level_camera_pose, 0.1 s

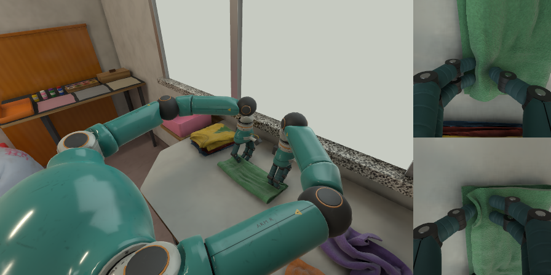R 216 572 531, -10 99 -6, -74 -12 -66, 17, tips 0 -17 145, 12 17 146, -12 16 146. L 104 574 675, -6 100 -6, -81 -9 -57, 16, tips 0 17 145, 12 -16 146, -12 -16 146. Base. Camera 598, -4 56 83, 100 8 0
R554643383490599494426488434017t500500500i500500500m500500500 L526643419494600494419491443016t500500500i500500500m500500500 B500500500

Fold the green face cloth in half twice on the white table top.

R555643383490599494426488434026t500494500i500505500m500506500 L527644419494600494418491443026t500505501i500495500m500495501
